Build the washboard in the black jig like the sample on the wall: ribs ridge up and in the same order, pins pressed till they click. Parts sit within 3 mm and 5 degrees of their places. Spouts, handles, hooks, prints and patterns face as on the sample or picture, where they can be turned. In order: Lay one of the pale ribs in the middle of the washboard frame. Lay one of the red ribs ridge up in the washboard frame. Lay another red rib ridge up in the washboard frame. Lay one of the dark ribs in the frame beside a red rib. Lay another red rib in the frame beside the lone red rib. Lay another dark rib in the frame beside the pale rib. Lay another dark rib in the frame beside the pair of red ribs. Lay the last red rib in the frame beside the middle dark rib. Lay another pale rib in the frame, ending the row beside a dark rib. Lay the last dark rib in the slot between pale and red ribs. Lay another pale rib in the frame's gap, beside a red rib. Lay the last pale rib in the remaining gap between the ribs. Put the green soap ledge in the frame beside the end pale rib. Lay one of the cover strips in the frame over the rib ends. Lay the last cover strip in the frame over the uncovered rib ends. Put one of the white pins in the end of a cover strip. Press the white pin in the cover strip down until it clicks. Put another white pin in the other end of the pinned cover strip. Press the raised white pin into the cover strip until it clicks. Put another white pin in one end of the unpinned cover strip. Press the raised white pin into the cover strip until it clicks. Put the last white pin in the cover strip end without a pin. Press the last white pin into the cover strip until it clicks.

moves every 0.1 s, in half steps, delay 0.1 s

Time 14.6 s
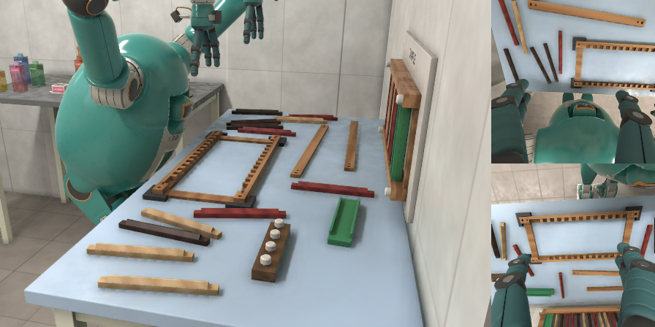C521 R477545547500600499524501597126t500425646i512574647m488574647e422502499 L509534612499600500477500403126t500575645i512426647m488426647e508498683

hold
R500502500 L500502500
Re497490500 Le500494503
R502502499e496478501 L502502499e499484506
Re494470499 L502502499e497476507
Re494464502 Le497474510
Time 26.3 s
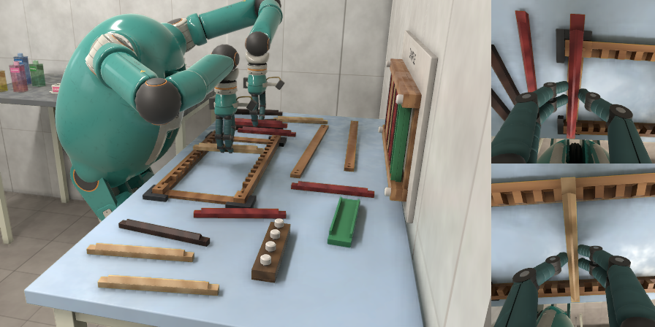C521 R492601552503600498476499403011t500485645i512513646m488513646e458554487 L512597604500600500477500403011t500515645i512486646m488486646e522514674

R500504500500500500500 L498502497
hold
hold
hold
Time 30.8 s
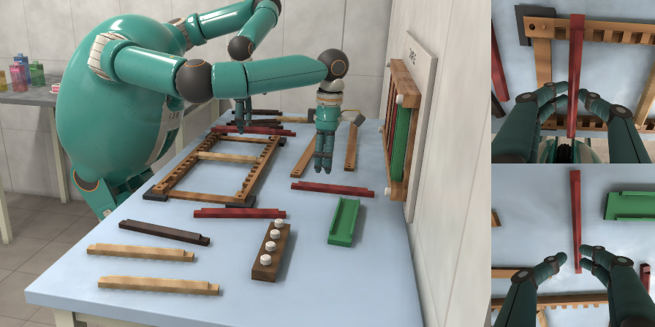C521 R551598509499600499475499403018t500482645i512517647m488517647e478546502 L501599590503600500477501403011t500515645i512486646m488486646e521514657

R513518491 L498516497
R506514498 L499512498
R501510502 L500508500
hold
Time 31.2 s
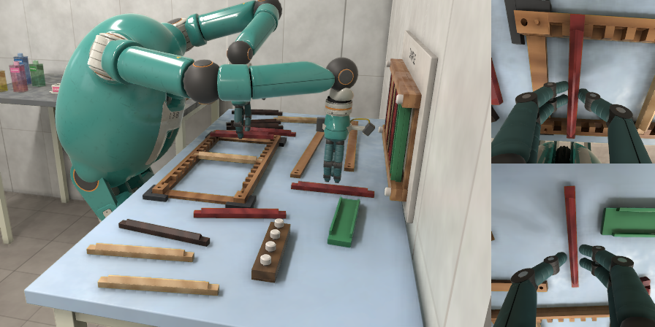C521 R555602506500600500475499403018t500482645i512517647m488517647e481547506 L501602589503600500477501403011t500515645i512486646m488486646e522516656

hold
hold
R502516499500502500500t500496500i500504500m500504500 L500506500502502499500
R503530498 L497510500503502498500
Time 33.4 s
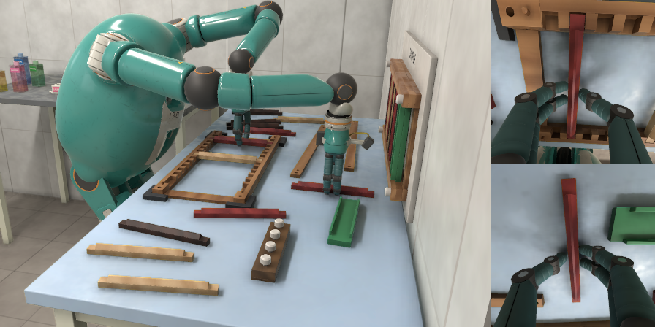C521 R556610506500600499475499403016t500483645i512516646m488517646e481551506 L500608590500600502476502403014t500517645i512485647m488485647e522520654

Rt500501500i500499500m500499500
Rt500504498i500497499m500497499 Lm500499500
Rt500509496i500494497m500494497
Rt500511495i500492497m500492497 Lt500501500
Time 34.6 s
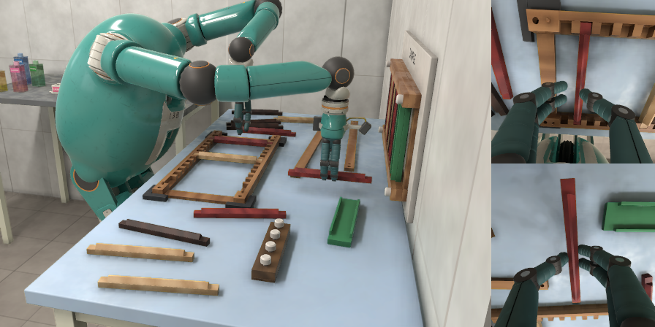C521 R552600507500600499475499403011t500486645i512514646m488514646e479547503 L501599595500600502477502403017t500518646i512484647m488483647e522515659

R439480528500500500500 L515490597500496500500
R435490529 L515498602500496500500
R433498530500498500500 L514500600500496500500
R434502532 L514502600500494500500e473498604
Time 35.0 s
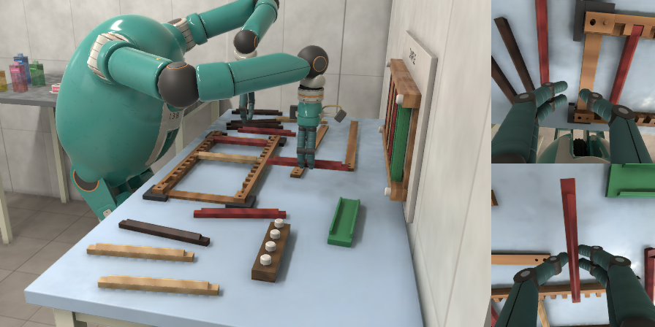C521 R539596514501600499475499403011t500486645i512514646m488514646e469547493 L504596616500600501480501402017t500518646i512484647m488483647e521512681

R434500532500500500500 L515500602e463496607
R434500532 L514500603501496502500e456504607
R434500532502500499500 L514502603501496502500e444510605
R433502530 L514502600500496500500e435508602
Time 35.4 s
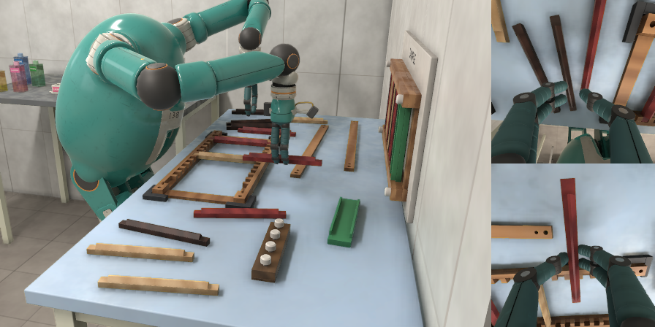C521 R524596521502600498475499403011t500486645i512514646m488514646e459546487 L507596638499600501483501401017t500518646i512484647m488483647e513512705

R433500530 L514500600500496500500e425512599
R437496529 L516498599500494500500e419510589
R436500531500500500500 L515500602
R434502532 L514502600502496499500
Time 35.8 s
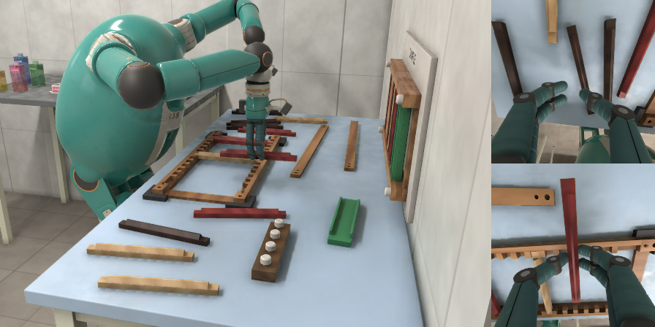C521 R510596528503600499475499403011t500486645i512514646m488514646e451545482 L511596660499600500487500401017t500518646i512484647m488483647e497514728

R433504530500498500500 L514502600502496499500
R435506529 L514506593500496500500
R437510529 L513510581500496500500
R450514523 L509518562
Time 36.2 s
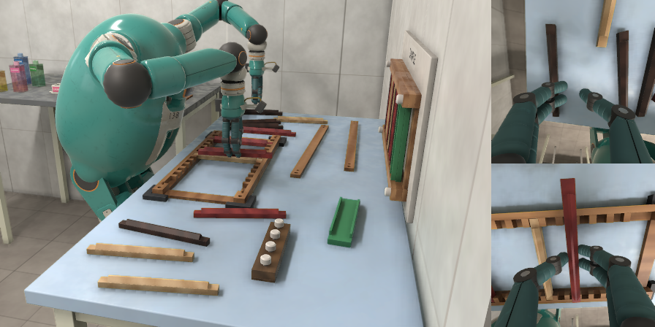C521 R495597535504600498476499403011t500486645i512514646m488514646e445544480 L514597682500600500490500401017t500518646i512484647m488483647e477518742

R464520515500500500500 L507522541500498500500
R480520509 L505520521
R493518505 L503516508
R500512500 L500512500
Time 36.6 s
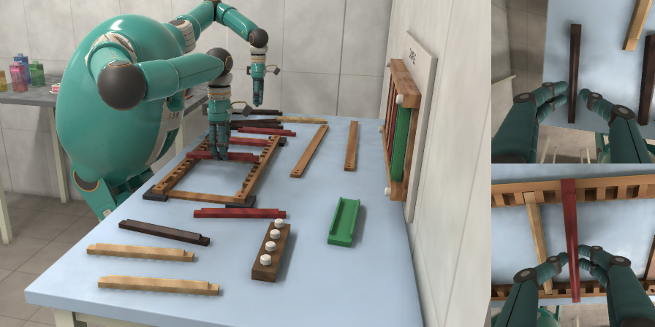C521 R488601538504600498476499403011t500486645i512514646m488514646e442545479 L515601690500600499491499400017t500518646i512484647m488483647e470519745

R502506499
L500502500
hold
R500500500
hold
L499502498t500504500i500495500m500496500
R500506500497502502500 L499514498
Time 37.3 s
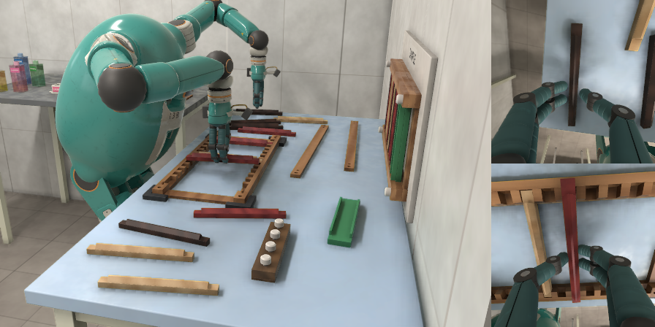C521 R488602538504600498476499403011t500486645i512514646m488514646e442545479 L515603690500600500491500400017t500518646i512484647m488483647e471519744

R500510500494502502500 L497526500503498500500i500496500
R498508501 L500528500
R498506501 L500524500
R496504501 L500518500
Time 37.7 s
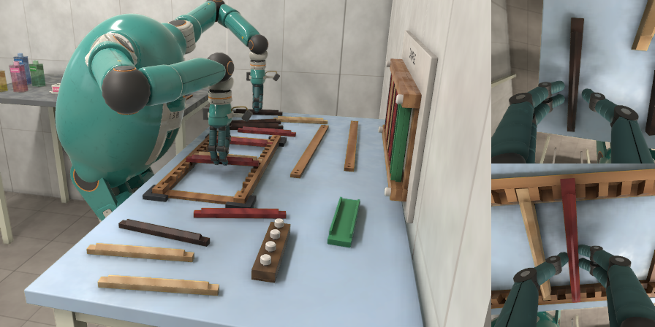C521 R488604538503600496475497403011t500486645i512514646m488514646e444547479 L515607690499600501492501400025t500522646i512479647m488479647e473519744

R496504501 L500512500
R497506500500500503500
R500510500501500504500
R501512502502500506500
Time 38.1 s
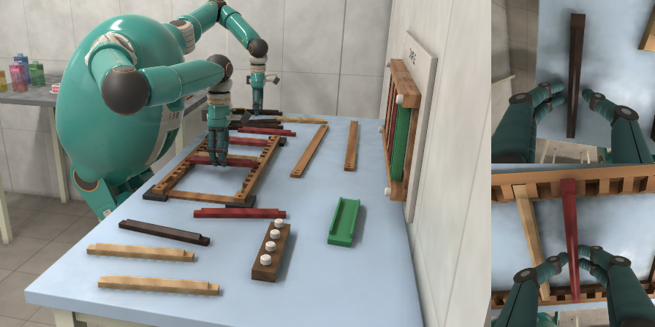C521 R487605538502600496475496403011t500486645i512514646m488514646e444547479 L515610690499600501492501400025t500522645i512479647m488479647e474520743

R500510500
R500506500
hold
hold
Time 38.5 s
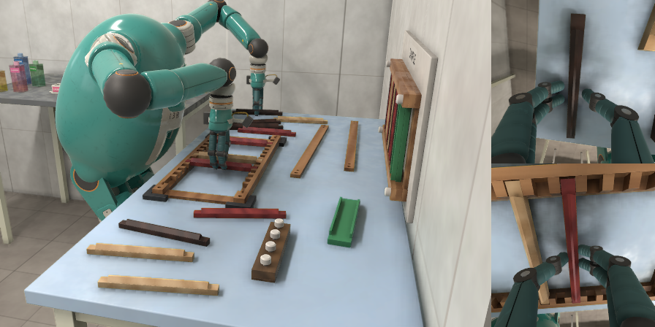C521 R488607538500600496475496403011t500486645i512514646m488514646e444549480 L515610690499600501492501400025t500522645i512479647m488479647e474520743

hold
Rt500505499i500496499m500496499 Lt500495500i500505500m500505500
Rt500501500i500499500m500499500
Rt500499500i500502500m500502500 Lt500495500i500505500m500505500
Rt500499500 Lt500495500i500505500m500505500
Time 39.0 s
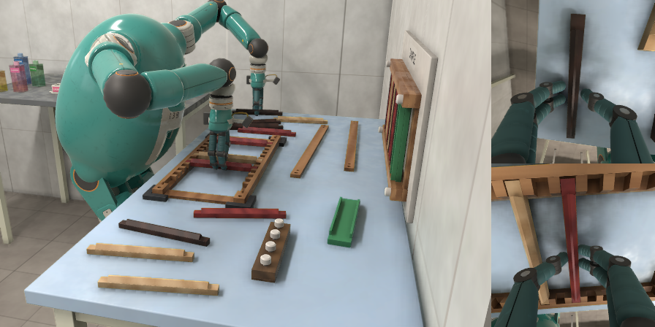C521 R488607538500600496475496403013t500485645i512514647m488515647e444549480 L515610690499600501492501400019t500519645i512482647m488482647e474520743

Lt500495500i500505500m500505500
Lt500495500i500505500m500505500
Rt500500499 Lt500498499i500502499m500502499
Lt500494497i500504498m500505498
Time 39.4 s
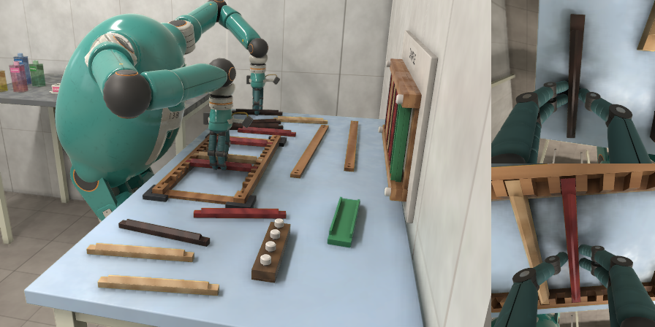C521 R488607538500600496475496403015t500484645i512516647m488516646e444549480 L515610689499600501492501400013t500516646i512486647m488486647e474520743

Lt500490495i500507496m500508496
Lt500489495i500508496
R500496500 L500498500t500489496i500508497m500508497
R500490500 L500490500
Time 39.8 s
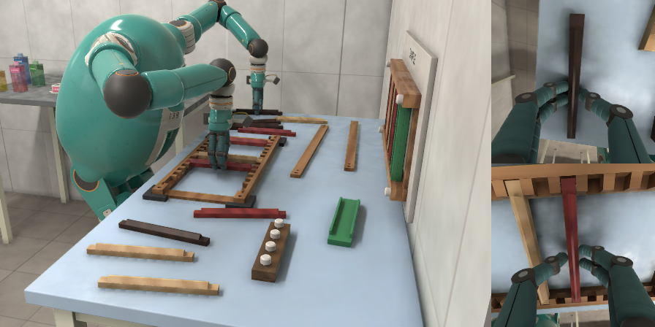C521 R488607538500600496475496403016t500484645i512516647m488516646e444549480 L515610690499600501492501400011t500515645i512486646m488486646e474520743

R502478499 L499478498
R500466497 L499464498
R502460482500498500500t500499501i500501500 L497456482
R507464454501496502500 L493450459500502500500
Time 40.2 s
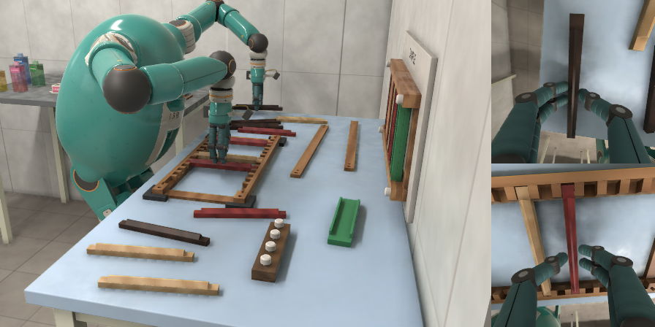C521 R488601538500600496476497403015t500484645i512516646m488516646e444546480 L515604689500600501492501400011t500514645i512486646m488486647e472519744

R509474433501494502500t500499501m500501500 L490458431500504500500
R509486423502492499500t500499500 L489474408499504498500
R510496420502492499500 L487490394499504498500e590482447
R512498420500492500500 L486498390500506500500
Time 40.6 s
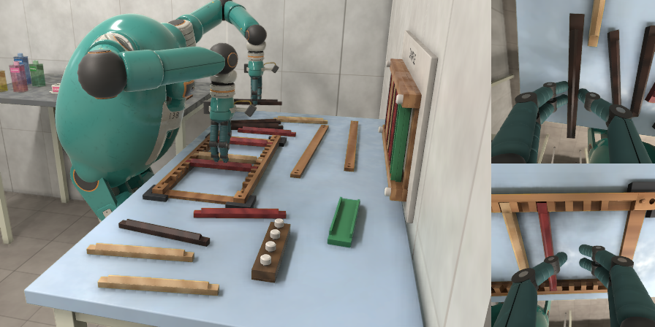C521 R489596523500600497480497402017t500482645i512517647m488517646e434539477 L512597672500600500489500401011t500514645i512486646m488486647e481518740

R512500420500490500500 L487498392500506500500
R511500421502490499500 L486500390499504498500
R509500423502492499500 L486500390499504498500e585486398
R511500421500492500500 L486500390499506498500e575486388
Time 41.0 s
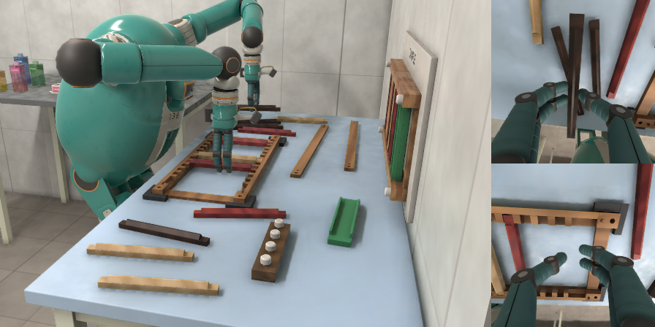C521 R492596505500600499487499401018t500482645i512517647m488517646e425533476 L509596648501600501485501401011t500514645i512486646m488486647e503514721

R510500420500492500500 L487500392499506498500e563488387
R511502421500492500500 L487500392
R511504421500492500500 L484502391498504501500
R511506421500490500500 L484500391497506500500
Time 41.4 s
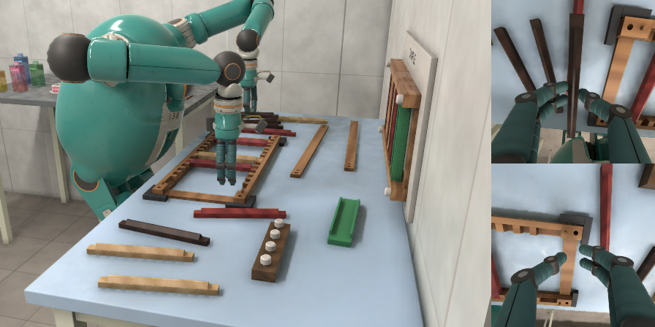C521 R494597488499600499493499400018t500482645i512517647m488517646e421531476 L506597624502600501482501402011t500514645i512486646m488486647e517512696

R509514433500492500500 L486504397499506498500e520502393
R506520449500494500500 L489508408499504498500e511502404
R504520468 L491512428499504498500
R502520486 L493520451
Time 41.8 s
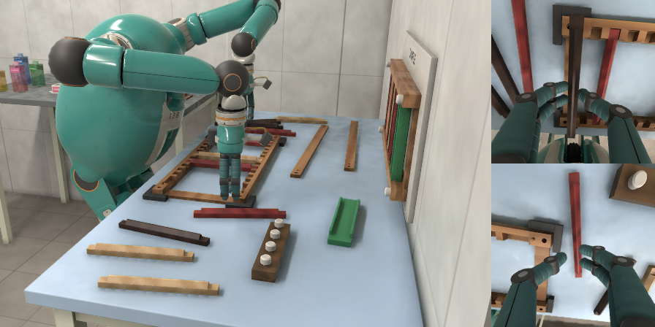C521 R495600474499600500499500400018t500482645i512517647m488517646e422533475 L503598602503600500478501402011t500514645i512486646m488486647e522512671

R502512496499500498500 L496522471
R500508500 L499520488
R498504501 L500514497
L500508500
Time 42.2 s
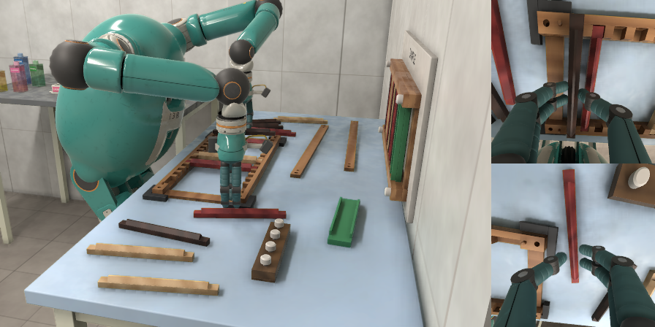C521 R496602473499600499499499400018t500482645i512517647m488517646e422534475 L502602597503600500477501403011t500514645i512486646m488486647e523516663

L500504500
hold
hold
R502514499t500496500i500504500m500503500 L500504500500502500500
R503526498e507504500 L500508500503504500500
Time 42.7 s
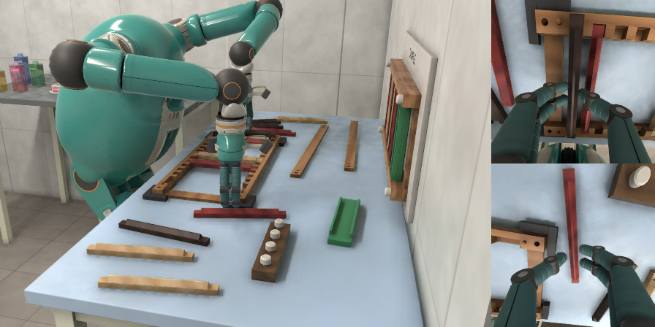C521 R495603473500600499499499400018t500482645i512517647m488517646e422534475 L502603597503600500477500403011t500514645i512486646m488486647e523516663

R502530499t500497500m500503500 L498510501
R502522499 L498506501
R500516500 L497504502
R500510500 L496502501
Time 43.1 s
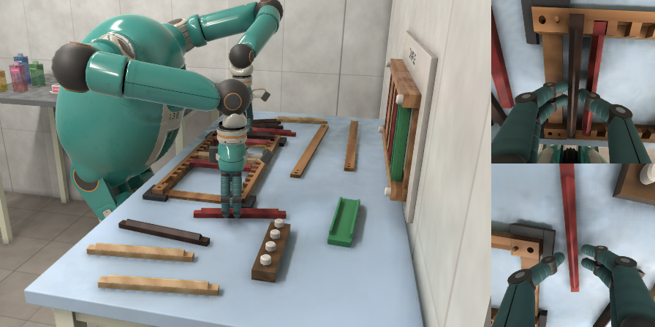C521 R496608473500600499499499400025t500478645i512521647m488520646e423535475 L502605597503600501476502403011t500514645i512486646m488486647e523518662

L497504500500500503500
R500502500 L500506500501500504500
L503506500501500504500
L502504499502500503500
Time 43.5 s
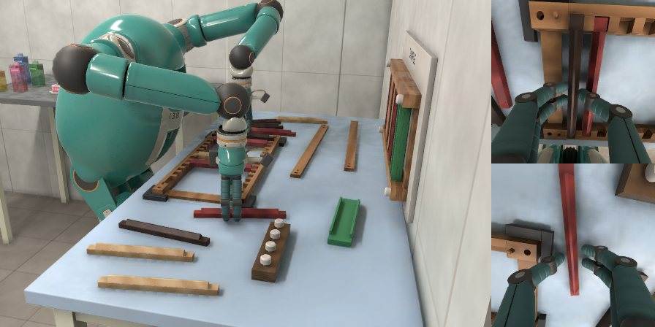C521 R496609473500600499499499400025t500478645i512521647m488520646e423536475 L501606597501600501476501403011t500514645i512486646m488486647e523519662

L500502500501500502500
hold
hold
Rt500504500i500496500m500496500 Lt500492497i500506498m500507497
Rt500505500i500495500m500495500 Lt500497499i500502499m500502499
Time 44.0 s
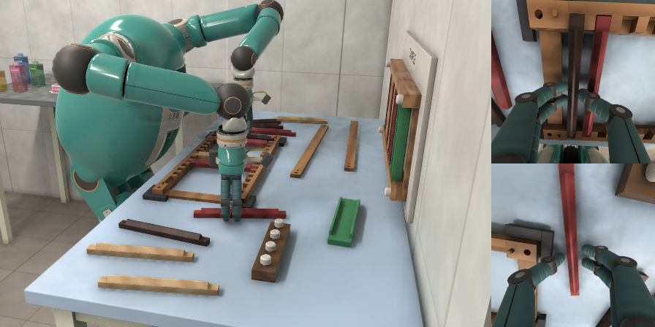C521 R496609473500600499499499400025t500478645i512521647m488520646e423536475 L501606597500600502475502403011t500514645i512486646m488486647e523519662

Ri500495500 Lt500501500i500499500m500499500
Rt500505500i500495500m500495500 Lt500502500i500498500m500498500
Rt500505500i500495500m500495500 Lt500502500
Rt500505500i500495500m500495500 Li500499500m500499500
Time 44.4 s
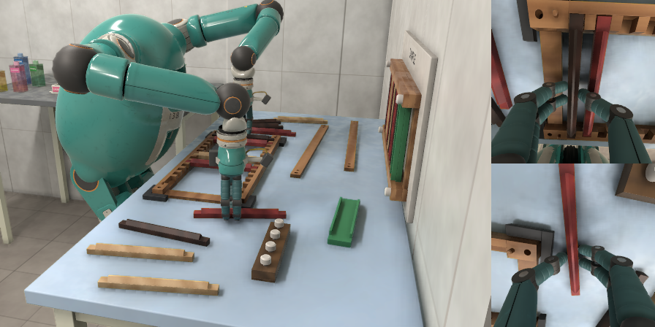C521 R496609473500600499499499400015t500483645i512516647m488516647e423536475 L502606597500600502475502403013t500515645i512484647m488485647e523519662

Rt500502499i500498499m500499499 Lt500502500
Rt500506497i500496498m500496498
Rt500510496i500493497m500493497
Rt500511496i500492497m500492497 Lt500503501
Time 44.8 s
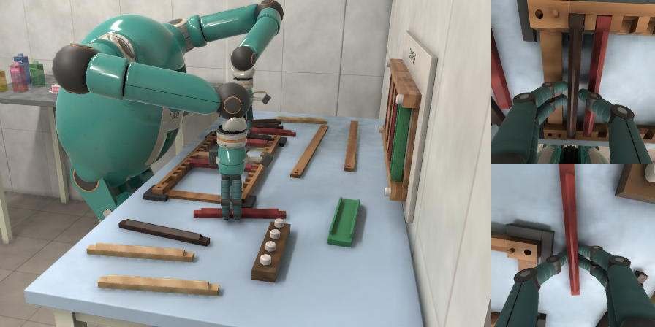C521 R496609473500600499499499400013t500485646i512514647m488515647e423536475 L502606597500600502475502403015t500516645i512484646m488484647e523519662

Rt500511496i500491497m500491497 L500498500
R500494500 L500492500
R500484500 L499486498t500503501
R500470503 L501474502t500501500
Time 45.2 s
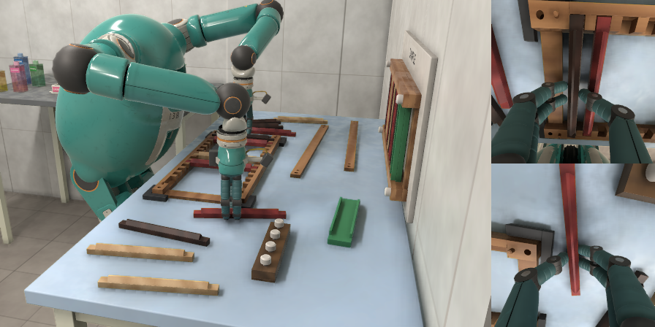C521 R496609473499600499499499400011t500486645i512514647m488514646e423536475 L502606597500600502476502403016t500517645i512484646m488484647e523519662

R499460508 L501462509500498500500m500499500
R492454530500502500500 L506464530500494500500e494470541
R485454555500506500500 L514474554500490500500e494476561
R480466573500508497500 L516484567500488500500e493486571
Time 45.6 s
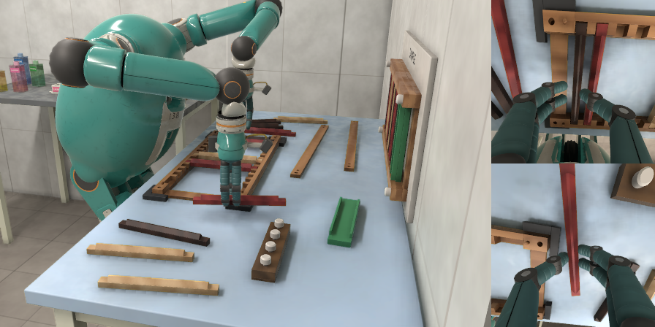C521 R495601476500600499498499400011t500486645i512514647m488514646e421532475 L502599600500600502478501403017t500518645i512484646m488483647e522514667

R479482581500510497500 L515494570498486501500e491490577
R479496585500510500500 L517498569498486501500e488496577
R479498585500510500500 L518498568500486500500
R478500587502510499500 L517502569500486500500
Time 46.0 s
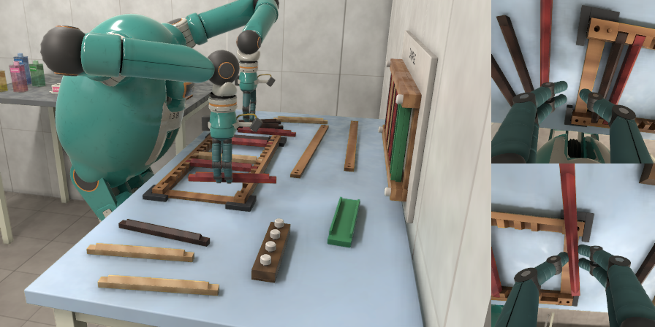C521 R491596493501600499491499400011t500486645i512514647m488514646e419528476 L506596615499600500487500401018t500518645i512484646m488483647e520512684

R479498585502510499500 L517502569500488500500
R479500585502510499500 L516506567500488500500
R478502584502510499500 L514512566500486500500
R477506582500510500500 L514518554500490500500
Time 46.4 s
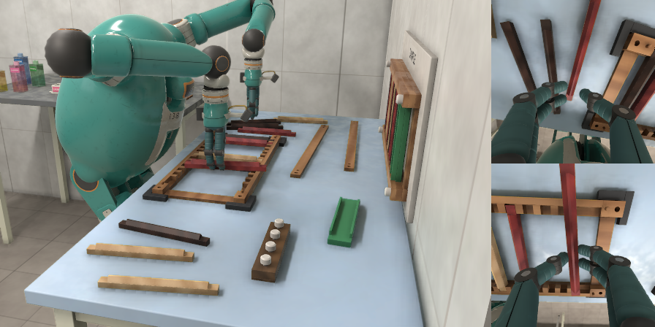C521 R486596512503600499484499401011t500486645i512514647m488514646e421529476 L510597630499600500498500400018t500518645i512484646m488483647e516513700

R479510578500508500500 L510522539500492500500e484508533
R487516561502506499500 L505522521e492502510
R492520540502506499500 L503518508e500504500
R495520521 L500512500e504506495
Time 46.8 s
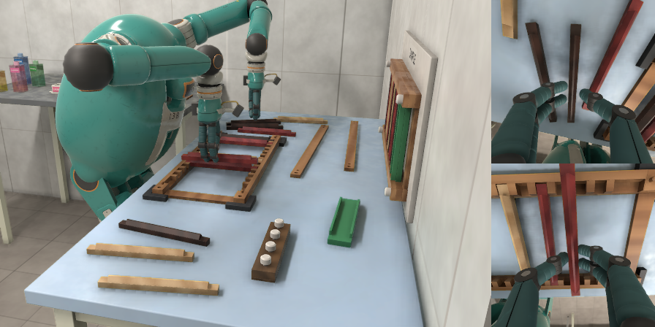C521 R482598529504600499478500402011t500486645i512514647m488514646e429536476 L512601639499600499504499400018t500518645i512484646m488483647e512515709

R496518508 L500506500e502504496
R500510503 Le502502499
R500506500 L500500500
hold
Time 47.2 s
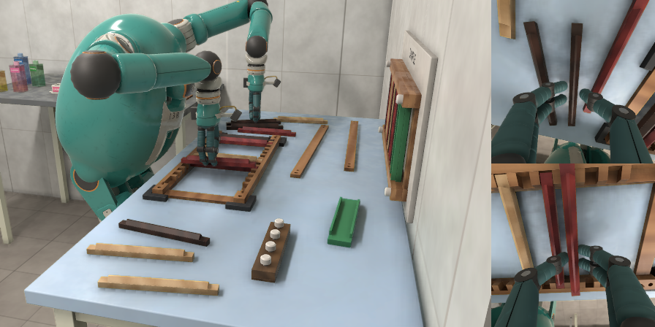C521 R482602532504600499476500403011t500486645i512514647m488514646e431539476 L512603639499600500504500400018t500518645i512484646m488483647e513516709

hold
hold
R503506500497502500500 L500514497t500504500i500495500m500496500
R503512500494502499500 L500528497
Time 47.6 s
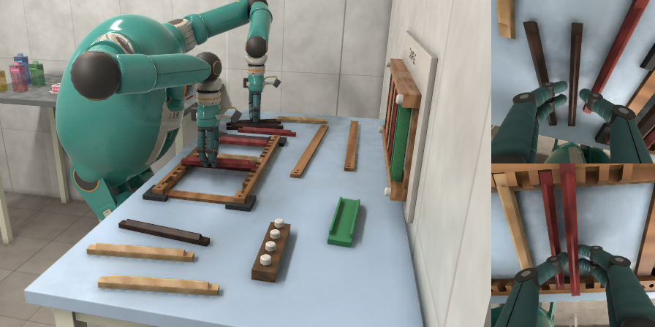C521 R482602532504600499476500403011t500486645i512514647m488514646e431539476 L512603639499600500504500400018t500518645i512483647m488483647e513516709

R500510500 L500528500503500500500i500496500
R498506501 L500522500
R496508501t500501500i500498500m500498500 L500516500
R494510502t500499501 L500512500
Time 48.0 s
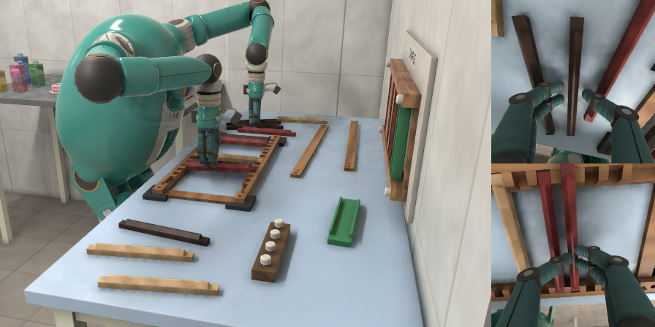C521 R482604532504600496475498403002t500491643i512510645m488510645e432541476 L512609639499600501504501400026t500522645i512479647m488479647e515519706

R496512501501500504500
R500514500502500506500m500498499
R500512500502500506500
R500510500t500505498m500497499
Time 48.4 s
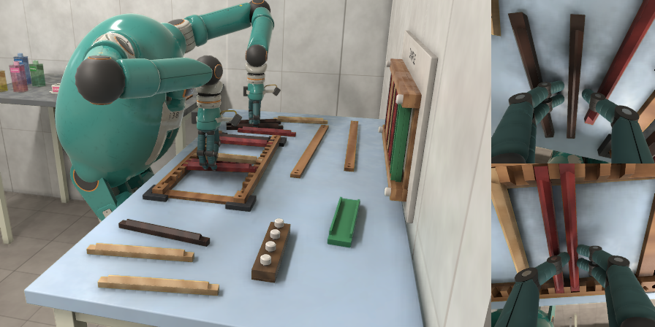C521 R481605532502600497475498403011t500486646i512513647m488513646e433541476 L512610639499600501504501400026t500522645i512479647m488479647e515520706

hold
Rt500509496m500494498
Ri500493497m500493498
hold
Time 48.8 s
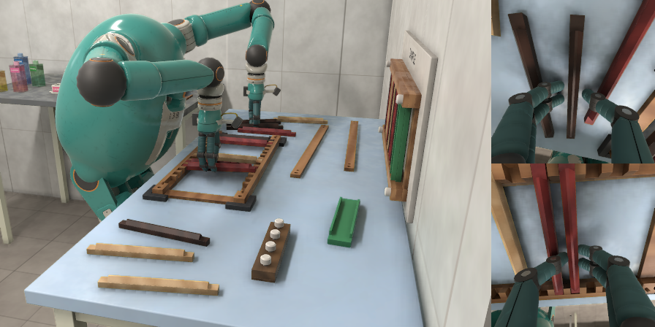C521 R481606532501600497475497403012t500485646i512514647m488514647e433542476 L512610639499600501504501400026t500522645i512479647m488479647e515520706

Rt500510496i500491496m500492497
R498500501t500511496m500491497
R497500502
R498500501500500503500
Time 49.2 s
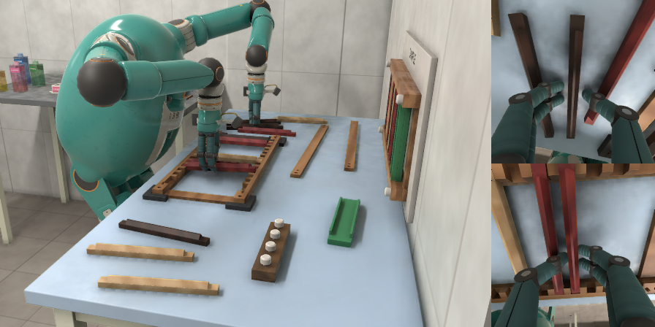C521 R481606532501600497475498403011t500486645i512514647m488514647e433542476 L512610639499600501504501400026t500522645i512479647m488479647e515520706

R500500500502500506500
hold
hold
hold
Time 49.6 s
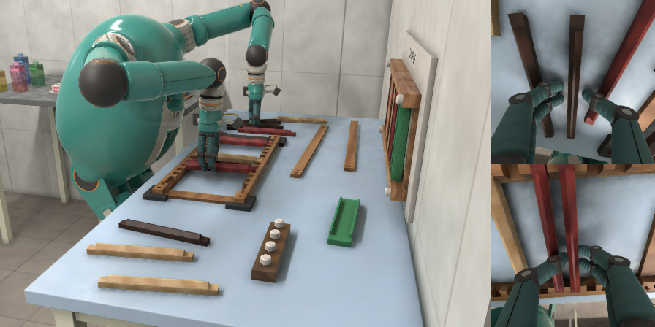C521 R481606532498600498476498403011t500486645i512514647m488514647e434543476 L512610639499600501504501400026t500522645i512479647m488479647e515520706

R503500500500500503500t500506498i500495498m500495498
Rt500501500i500499500m500499500
R500500500500500500500t500498500i500501500m500502500
Rt500497500i500503500m500503500
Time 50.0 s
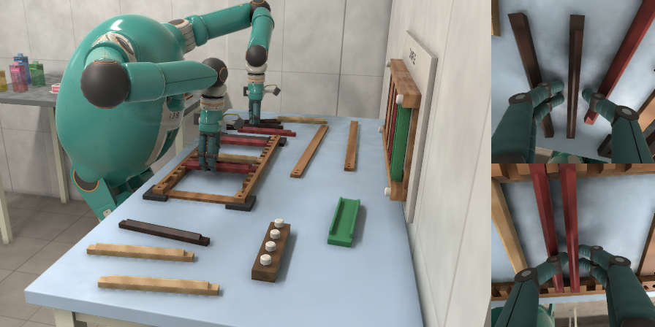C521 R481606532497600498476497403013t500485646i512515647m488515647e435543477 L512610639499600501504501400026t500522645i512479647m488479647e515520706

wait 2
Rt500497501
hold
Rt500496501
hold
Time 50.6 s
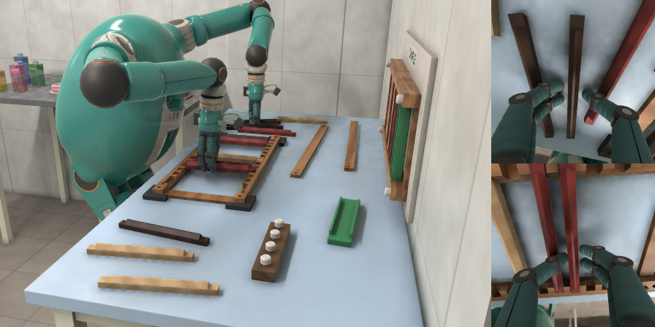C521 R481606532497600498476497403016t500484645i512517647m488518647e435543477 L512610639499600501504501400026t500522645i512479647m488479647e515520706

Rt500495501
hold
hold
hold
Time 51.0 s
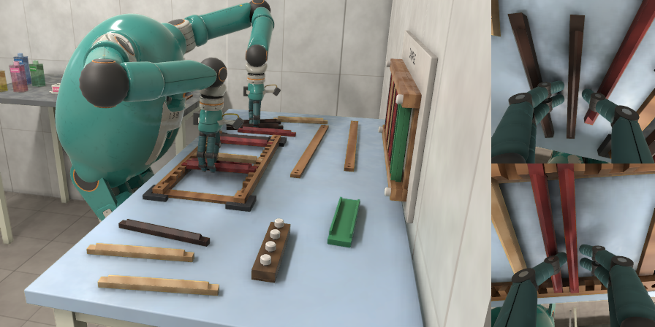C521 R481606532497600498476497403018t500483645i512517647m488518647e434543477 L512610639499600501504501400026t500522645i512479647m488479647e515520706

R502500503
R501498504t500496501
hold
Rt500495501
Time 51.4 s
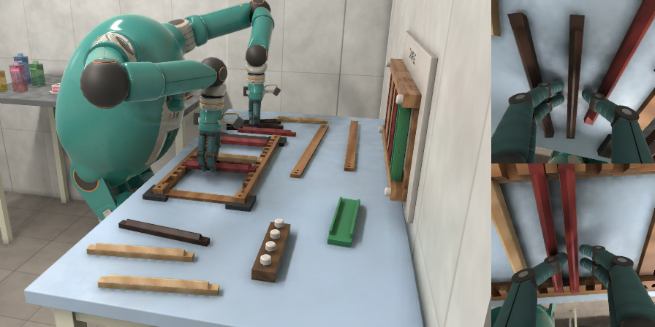C521 R481605532497600498476497403017t500483645i512517647m488518647e435543477 L512610639499600501504501400026t500522645i512479647m488479647e515520706

hold
hold
Lt500496500i500505500m500505500
Rt500494502
Lt500496500i500505500m500505500
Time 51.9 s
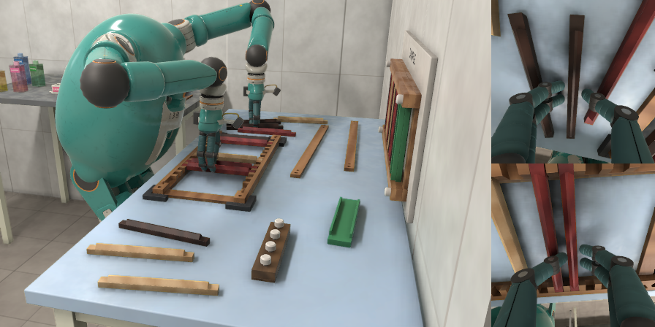C521 R481605532497600498476497403017t500483645i512517647m488518647e435543477 L512610639499600501504501400022t500520645i512481647m488481647e515520706

Lt500496500i500505500m500505500
Lt500496500i500505500m500505500
Lt500496500i500505500m500505500
R502502503 Lt500499500i500501500m500501500
